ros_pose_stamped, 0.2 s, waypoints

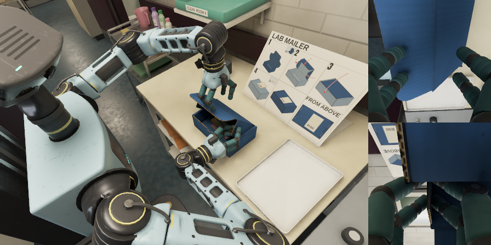R 486 -103 113, 100 -2 -3, 2 100 2, 0, tips 19 -7 130, 19 6 131, -19 7 130, -19 -6 130. L 477 -20 222, 5 0 -100, 100 0 5, 59, tips 18 39 131, 19 -36 131, -19 -36 131, -19 39 131. Base. Camera 162 -411 673, 27 63 -73, 81 -56 -17
right_pose: {position: {x: 0.4857, y: -0.1030, z: 0.1127}, orientation: {x: 0.013, y: 0.717, z: 0.000, w: 0.696}}
right_gripper: {position: 0.0000}
right_thumb: {thumb_x: 0.0190, thumb_y: -0.0071, thumb_z: 0.1302}
right_index: {index_x: 0.0186, index_y: 0.0056, index_z: 0.1306}
right_middle: {middle_x: -0.0186, middle_y: 0.0065, middle_z: 0.1302}
right_ring: {ring_x: -0.0186, ring_y: -0.0057, ring_z: 0.1302}
left_pose: {position: {x: 0.4775, y: -0.0197, z: 0.2216}, orientation: {x: 0.707, y: 0.707, z: 0.017, w: 0.017}}
left_gripper: {position: 0.0588}
left_thumb: {thumb_x: 0.0184, thumb_y: 0.0387, thumb_z: 0.1312}
left_index: {index_x: 0.0186, index_y: -0.0364, index_z: 0.1308}
left_middle: {middle_x: -0.0186, middle_y: -0.0361, middle_z: 0.1308}
left_ring: {ring_x: -0.0186, ring_y: 0.0387, ring_z: 0.1309}
base: {forward: 0.0000, left: 0.0000, turn_left: 0.000}

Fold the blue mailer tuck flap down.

right_pose: {position: {x: 0.4869, y: -0.1032, z: 0.1133}, orientation: {x: 0.016, y: 0.720, z: 0.001, w: 0.694}}
right_thumb: {thumb_x: 0.0193, thumb_y: 0.0150, thumb_z: 0.1171}
right_index: {index_x: 0.0176, index_y: -0.0265, index_z: 0.1076}
right_middle: {middle_x: -0.0196, middle_y: -0.0265, middle_z: 0.1063}
right_ring: {ring_x: -0.0196, ring_y: 0.0261, ring_z: 0.1063}
left_pose: {position: {x: 0.4684, y: -0.0195, z: 0.2080}, orientation: {x: 0.706, y: 0.707, z: 0.032, w: 0.027}}
left_gripper: {position: 0.0630}
left_thumb: {thumb_x: 0.0184, thumb_y: 0.0386, thumb_z: 0.1313}
left_index: {index_x: 0.0186, index_y: -0.0405, index_z: 0.1308}
left_middle: {middle_x: -0.0186, middle_y: -0.0406, middle_z: 0.1308}
left_ring: {ring_x: -0.0186, ring_y: 0.0381, ring_z: 0.1308}
base: {forward: 0.0000, left: 0.0001, turn_left: 0.000}
